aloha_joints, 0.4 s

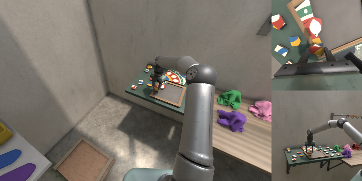R joints 16 51 33 71 -28 65 66, 678 24 69, 0 0 -100, -74 -68 0, 51. Torso joints 470. Camera 14 154 665, 72 4 -70, 5 -100 0
[0.276, 0.894, 0.568, 1.246, -0.482, 1.134, 1.151, 0.47, 0.470]

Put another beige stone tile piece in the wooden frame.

[0.266, 0.861, 0.432, 1.259, -0.365, 1.099, 1.668, 0.42, 0.470]
